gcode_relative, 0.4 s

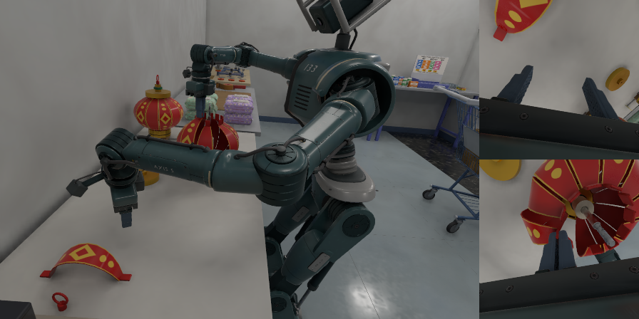R 447 -150 1030, 0 0 -100, -51 -86 0, 2. L 570 302 914, 18 -38 -90, 42 -80 43, 76. Base. Camera 322 871 1319, -3 -91 -41, -100 0 8

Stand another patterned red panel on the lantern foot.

T1 G91 G1 X0.0 Y0.0 Z0.0 A0.0 B0.0 C0.0 S0.3
T2 G91 G1 X39.2 Y49.5 Z-9.7 A20.3 B-4.0 C-16.5 S75.9
